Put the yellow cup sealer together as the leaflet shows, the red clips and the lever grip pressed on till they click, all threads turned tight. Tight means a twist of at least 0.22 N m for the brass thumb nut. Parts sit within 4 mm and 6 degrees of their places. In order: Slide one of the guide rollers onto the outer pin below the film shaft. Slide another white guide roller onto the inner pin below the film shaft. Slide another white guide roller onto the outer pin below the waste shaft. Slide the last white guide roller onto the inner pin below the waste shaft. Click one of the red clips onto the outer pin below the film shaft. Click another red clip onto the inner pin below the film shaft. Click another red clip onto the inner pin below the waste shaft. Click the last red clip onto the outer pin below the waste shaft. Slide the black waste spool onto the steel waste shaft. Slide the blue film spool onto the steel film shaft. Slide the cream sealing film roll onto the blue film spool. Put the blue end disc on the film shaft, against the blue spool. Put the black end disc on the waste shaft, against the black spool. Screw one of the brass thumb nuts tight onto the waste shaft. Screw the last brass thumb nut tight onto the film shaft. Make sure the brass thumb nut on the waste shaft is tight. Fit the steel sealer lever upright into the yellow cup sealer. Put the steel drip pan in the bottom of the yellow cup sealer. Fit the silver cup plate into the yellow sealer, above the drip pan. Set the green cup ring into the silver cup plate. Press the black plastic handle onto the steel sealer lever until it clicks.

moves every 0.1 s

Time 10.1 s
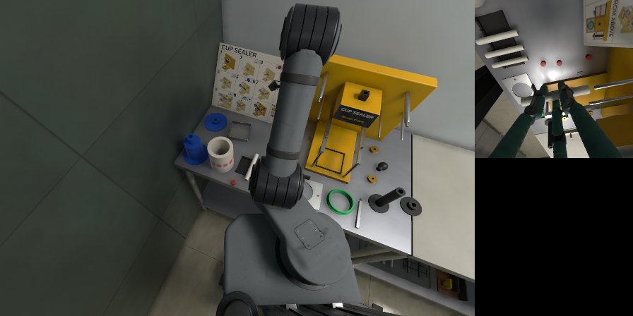C560 R561665379522597491488512599027e535557340 E499560

R503500509500501500500
R504501510
R504501508
R502500505
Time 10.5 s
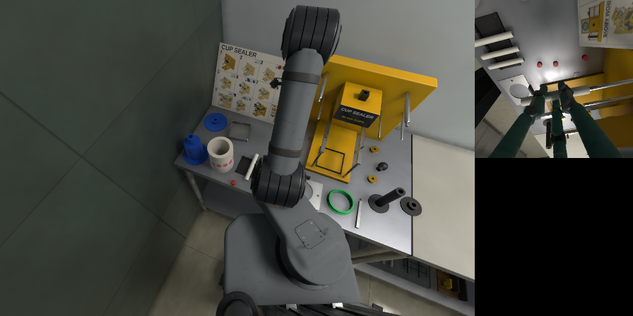C560 R562665382522597491489512599027e536559342 E499560

hold
hold
hold
R504500508
R507500516
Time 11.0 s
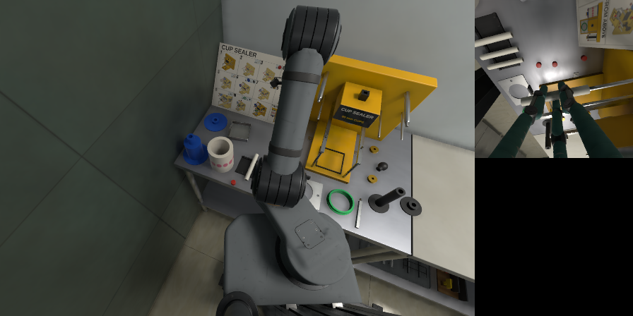C560 R563665384522597491489511599027e537560344 E499560

R508500519
R508500519
R506500515
R504500510501500500511
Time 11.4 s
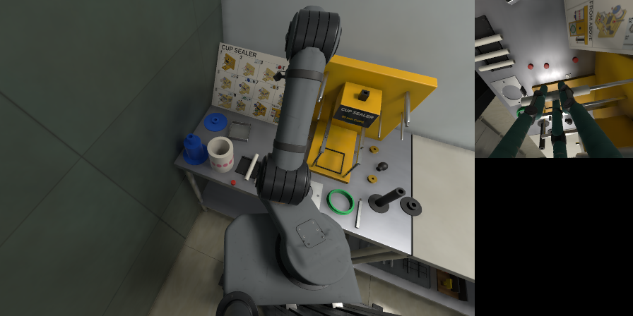C560 R566665391522597491489512599027e540564349 E499560

R502500505
R501500502
hold
R499498499500500500476
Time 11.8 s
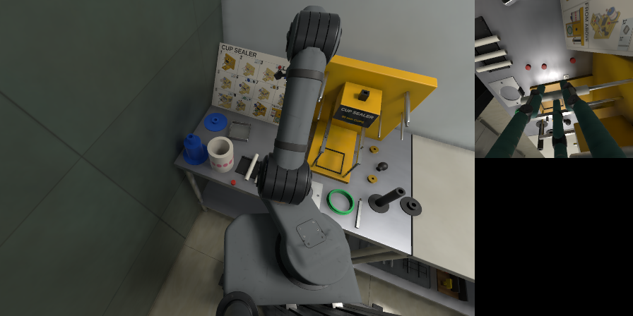C560 R567665393522597491489511599038e541565350 E499560

R495488495500499500500
R491480490501497499500
R491484483502492497500
R492493480504487495500
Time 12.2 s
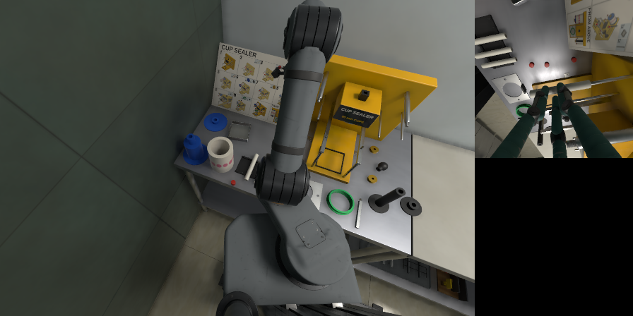C560 R564659389524597494483510598016e537559343 E499560

R494499479505484495500
R494500479504484495500
R495500479504484495500
R495500480505484495500
